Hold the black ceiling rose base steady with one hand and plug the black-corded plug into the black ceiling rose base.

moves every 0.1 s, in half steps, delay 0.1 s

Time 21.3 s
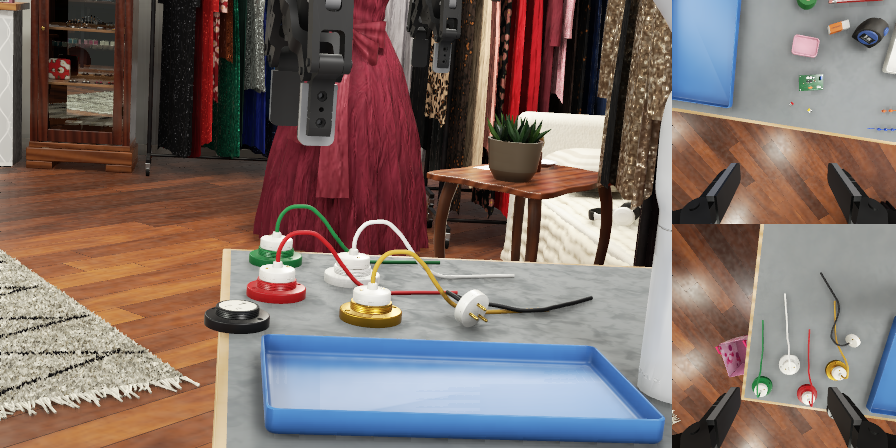C512 R530524621500600500525500403085e560429550 L493524432500600500524500403085e561456396

hold
R493506493
R484512482500502500500
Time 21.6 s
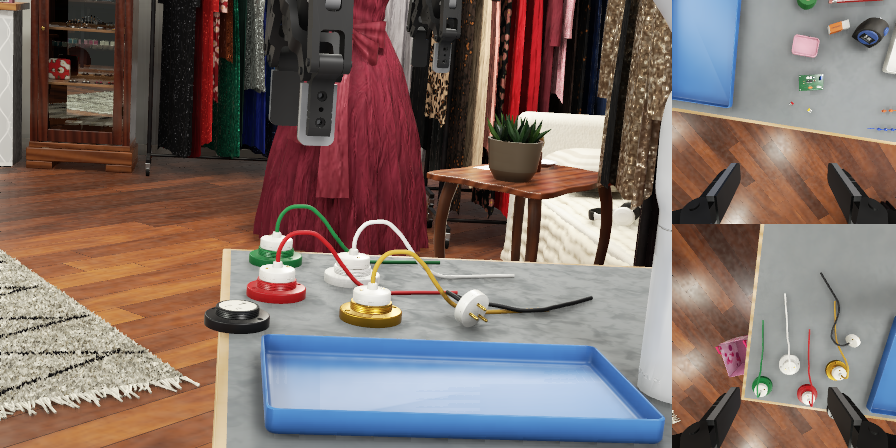C512 R530525621500600500525500403085e560429550 L493524432500600500524500403085e561456396

R469526460
R451540443500504500500
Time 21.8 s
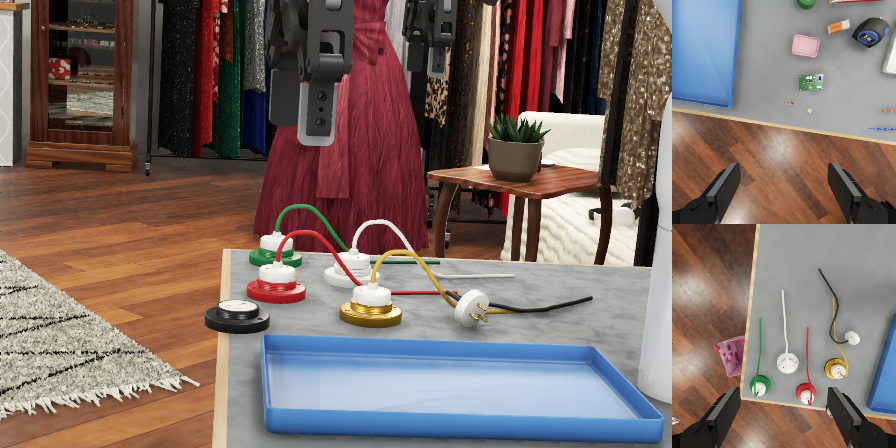C512 R528526618500600500524500403085e560429550 L493524432500600500524500403085e561456396

R439552427500506500500
R436554422500506500500
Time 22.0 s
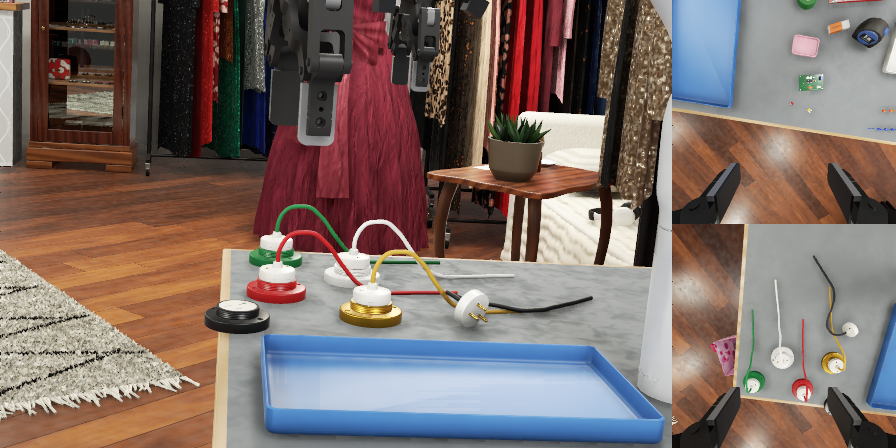C512 R521532611500600500522500402085e558429547 L493524432500600500524500403085e561456396

R436552422500506500500
R435554420500504500500
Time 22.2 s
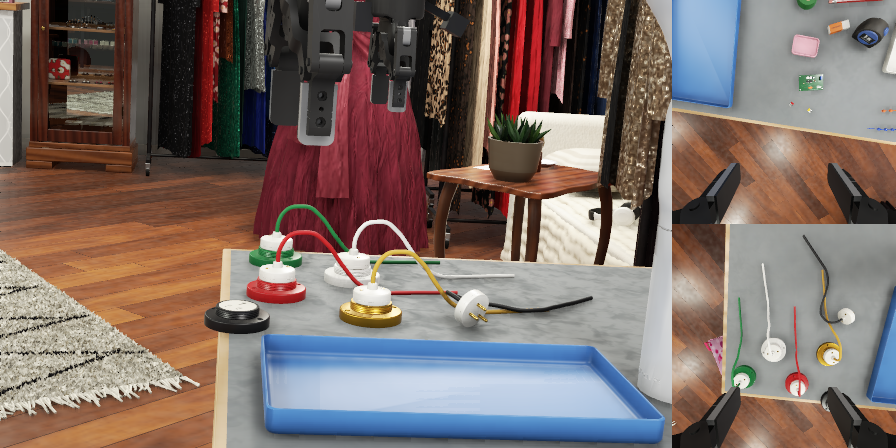C512 R514538603500600499520499402085e556429543 L493524432500600500524500403085e561456396

R435556420500504500500
R435556420500506500500
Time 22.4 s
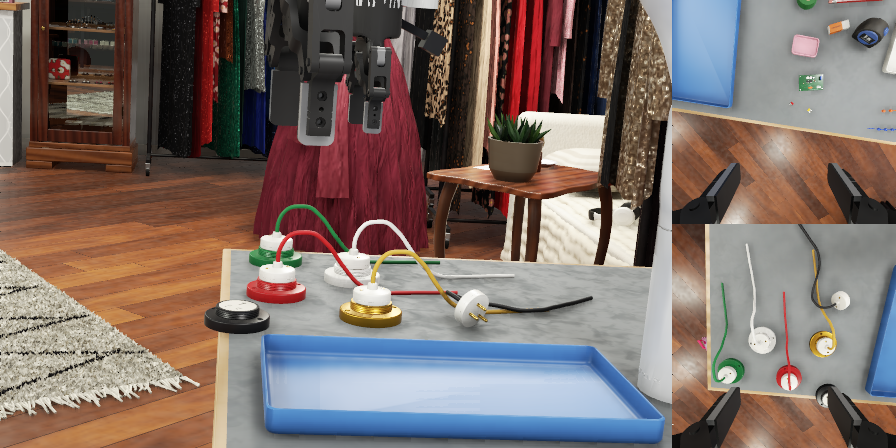C512 R505545591500600499517499402085e550430539 L493524432500600500524500403085e561456396

R436554422501506502500
R433554421501506502500
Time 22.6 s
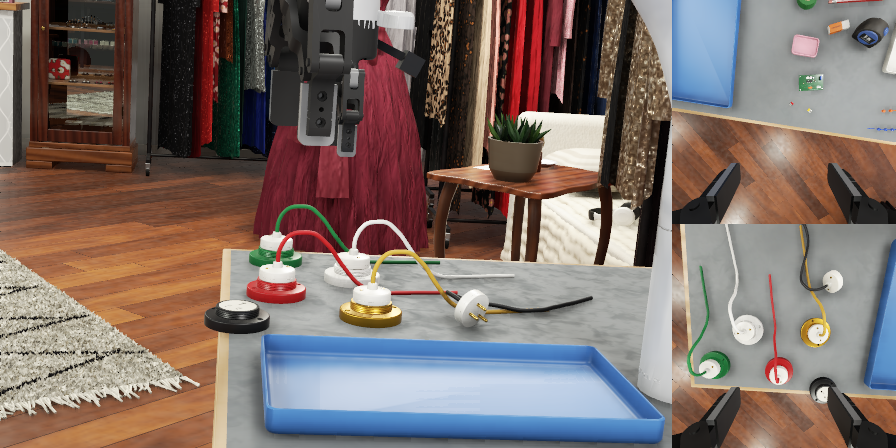C512 R500550585500600500515500401085e548431537 L493524432500600500524500403085e561456396

R436556422500504500500
R437560424500504500500
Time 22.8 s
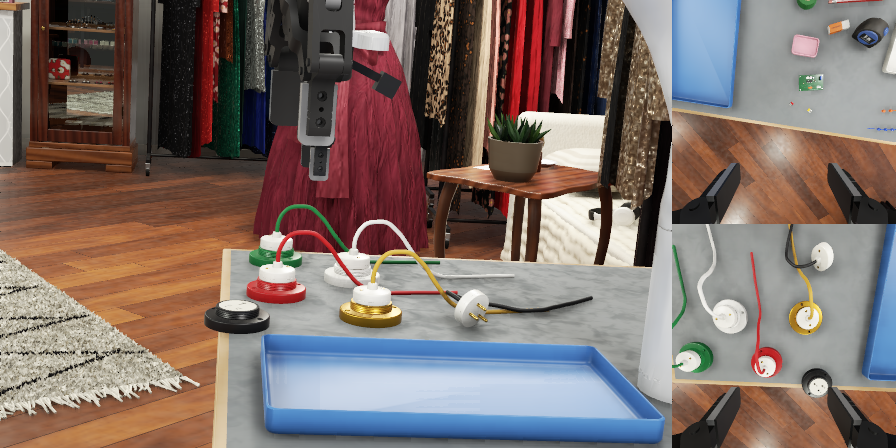C512 R492556576500600500513500401085e543433534 L493524432500600500524500403085e561456396

R441564430501504502500e451528478
R448568438501504502500
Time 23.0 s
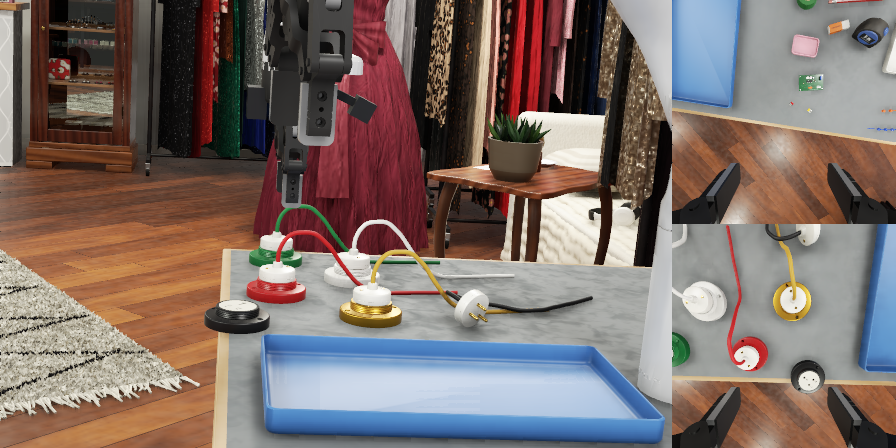C512 R486563568500600500511500401085e537436530 L493524432500600500524500403085e561456396

R458568451
R468562463498502501500
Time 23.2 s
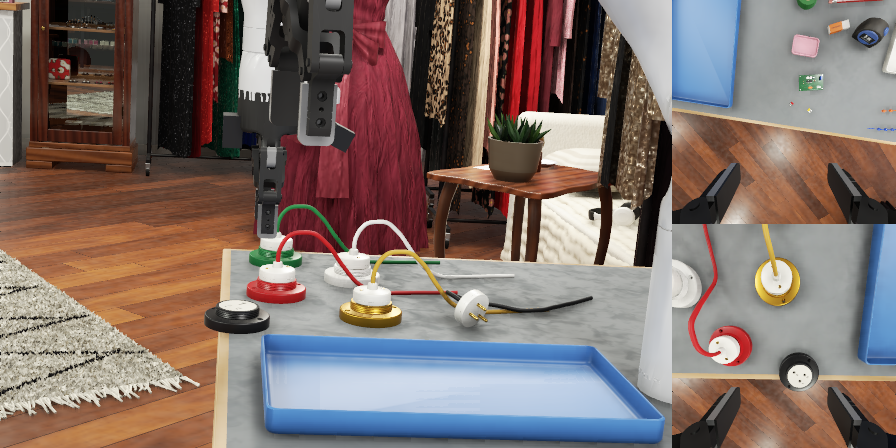C512 R479573560501600500510500400085e529442527 L493524432500600500524500403085e561456396

R478548476
R486532485
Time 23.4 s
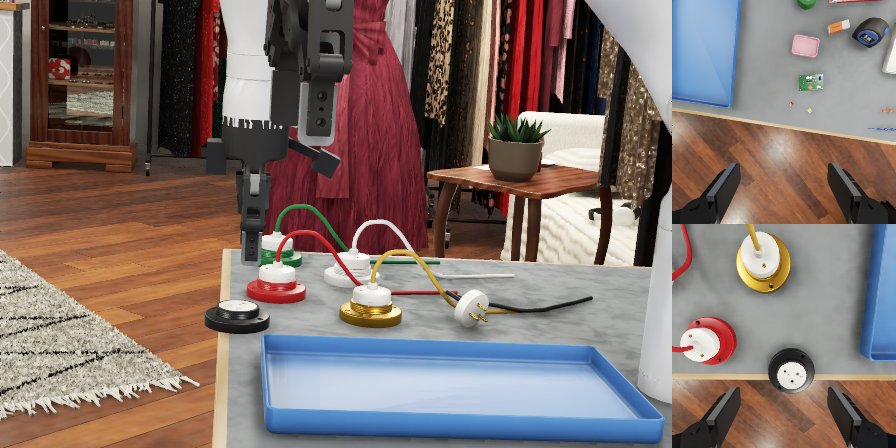C512 R477579557501600500509500400085e524445526 L493524432500600500524500403085e561456396

R493514493
hold
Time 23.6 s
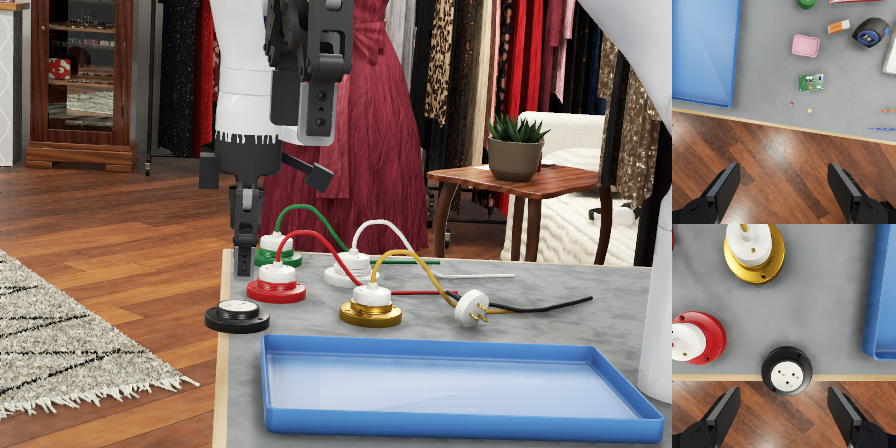C512 R476581556500600500509500400085e523446526 L493524432500600500524500403085e561456396

hold
hold
R500500500500502500500
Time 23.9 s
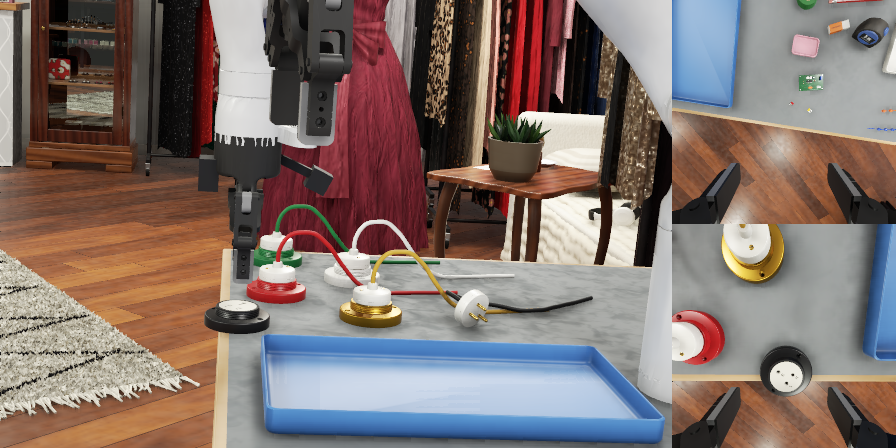C512 R476581556500600500509500400085e523446526 L493524432500600500524500403085e561456396

hold
R500506500
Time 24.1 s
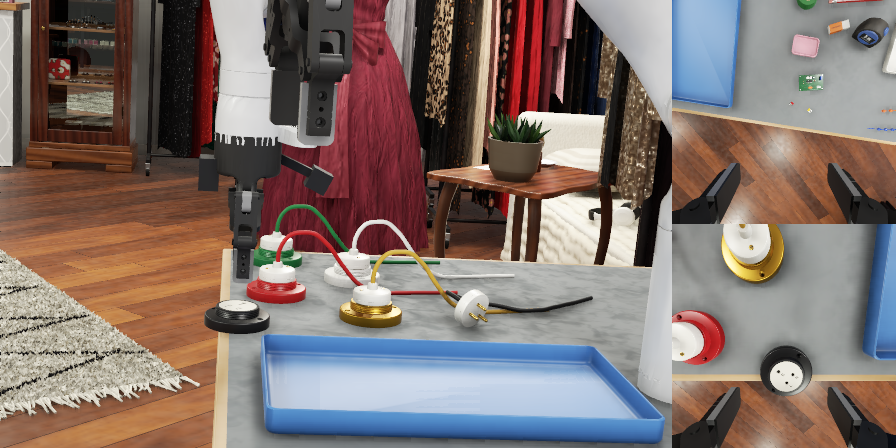C512 R476581556500600500509500400085e523446526 L493524432500600500524500403085e561456396

R497516499
R498534497
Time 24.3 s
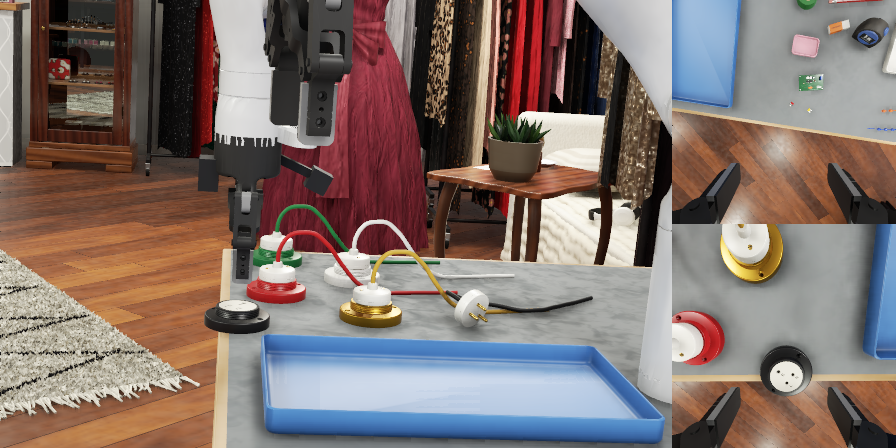C512 R476581556500600500509500400085e523446526 L493524432500600500524500403085e561456396

R495552496
R498552497
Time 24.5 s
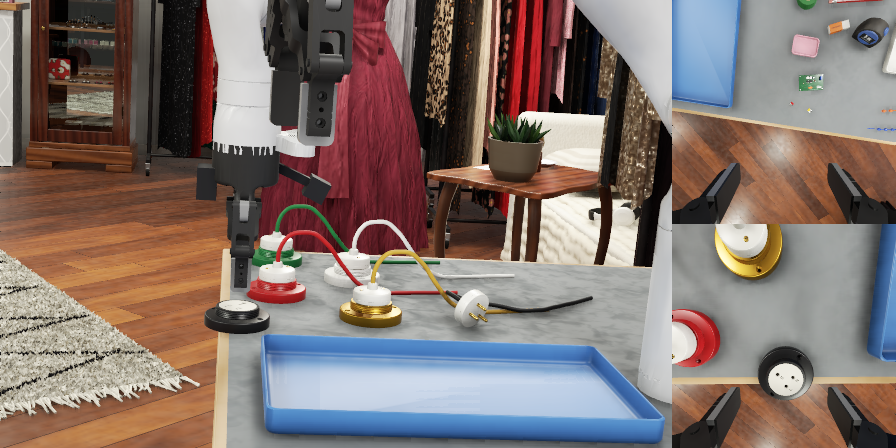C512 R475584556500600500509500400085e521448526 L493524432500600500524500403085e561456396

R499538498501500502500
R498522501
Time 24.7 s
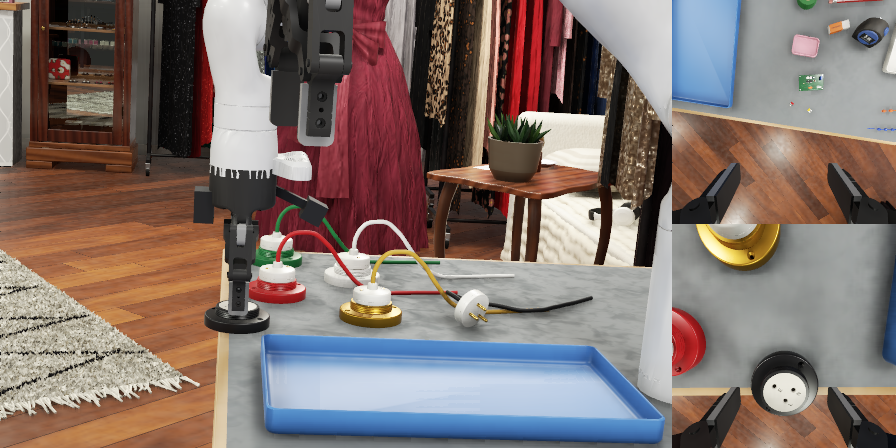C512 R475591555500600500509500400085e517452527 L493524432500600500524500403085e561456396

R503516501
R500506500
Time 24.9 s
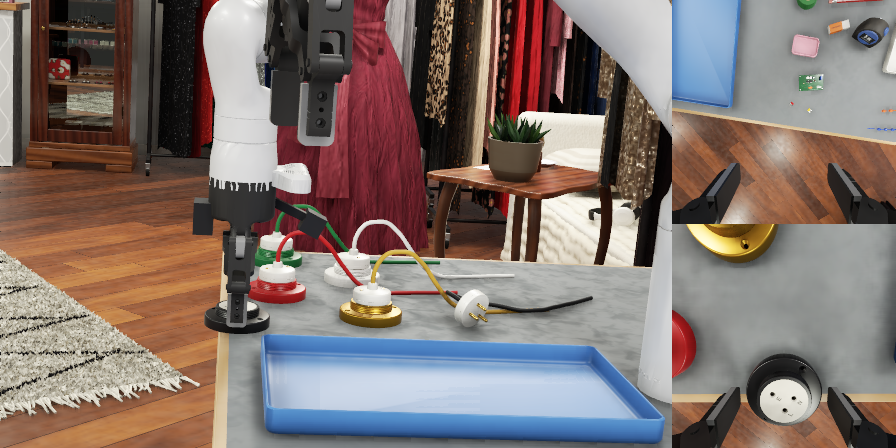C512 R475593555500600500509500400085e516453527 L493524432500600500524500403085e561456396

R500502500
R500500500500500500481
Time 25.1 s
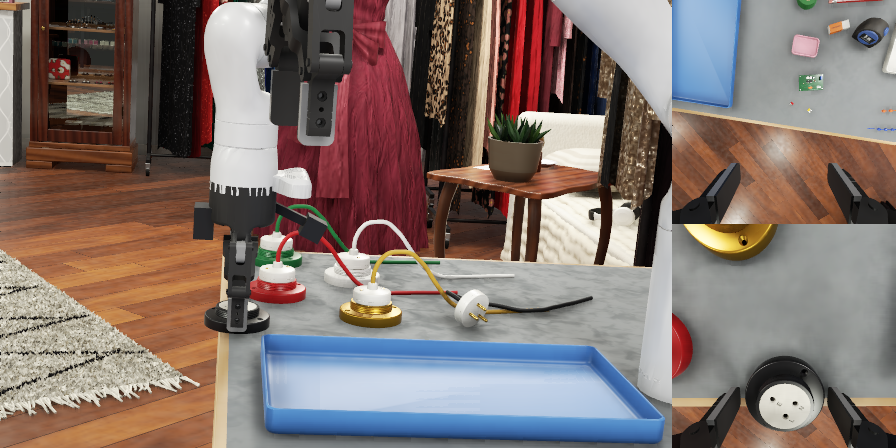C512 R475594555500600500508500400085e516453527 L493524432500600500524500403085e561456396

hold
R500500500
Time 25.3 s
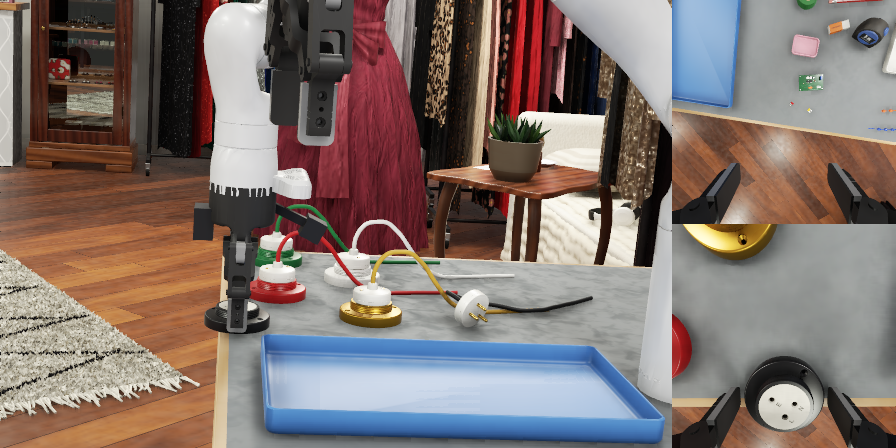C512 R475594555500600500509500400085e516453527 L493524432500600500524500403085e561456396

hold
hold
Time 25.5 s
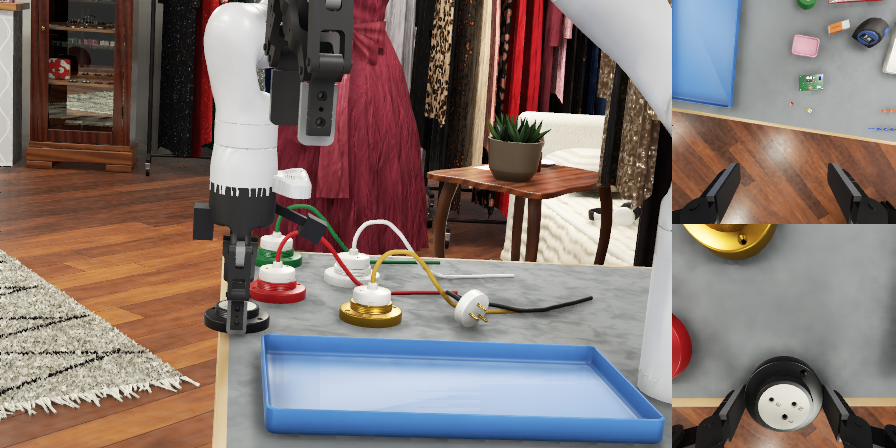C512 R475594555500600500508500400074e516453527 L493524432500600500524500403085e561456396

hold
R503492498500494500490
R508484498502484499500
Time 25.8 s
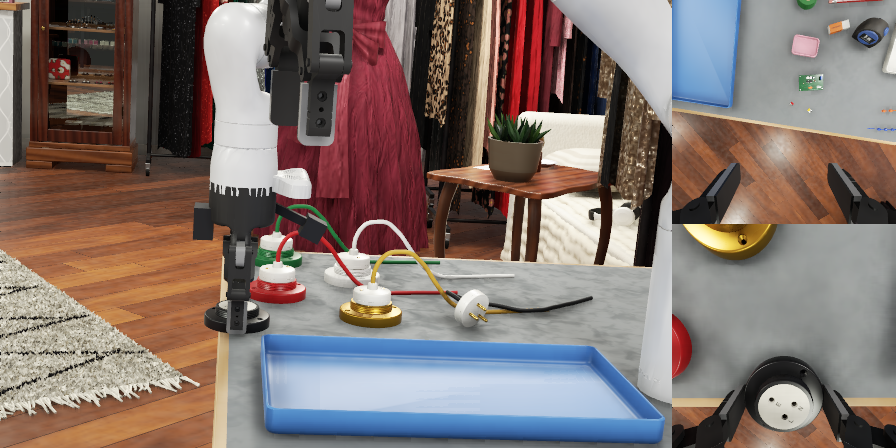C512 R475594555500600500510500401074e516453527 L493524432500600500524500403085e561456396

R511478495500464500500e523478514
R515480493500444500500e527476526
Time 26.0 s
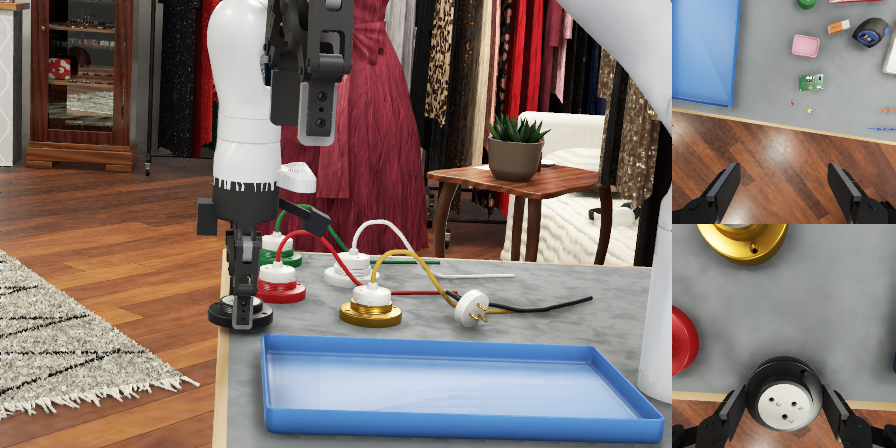C512 R477592555500600500523500403074e519450529 L493524432500600500524500403085e561456396

R516486495500436500500
R516494495500434500500
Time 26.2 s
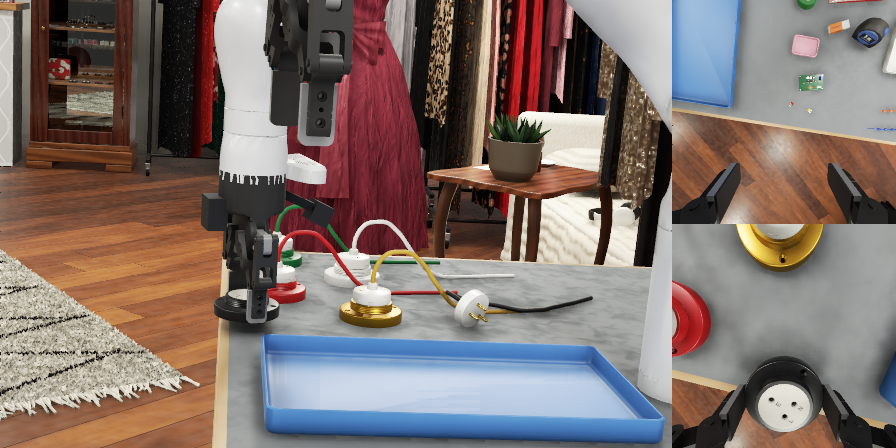C512 R478590554500600500541500409074e520449530 L493524432500600500524500403085e561456396

R516500495500434500500
R515500493500434500500
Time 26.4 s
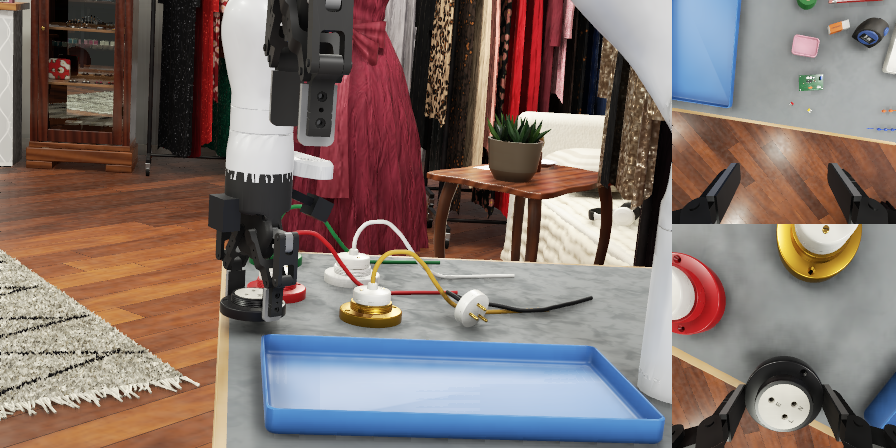C512 R480590554500600500568500427074e523447534 L493524432500600500524500403085e561456396

R515500493500436500500
R516500495500434500500
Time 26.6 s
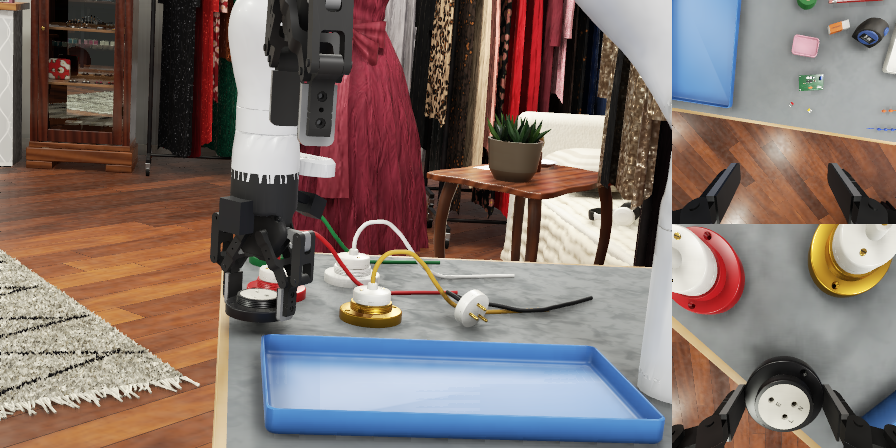C512 R482590553500600500581500441074e524446535 L493524432500600500524500403085e561456396

R516498495500432500500
R515498493500432500500
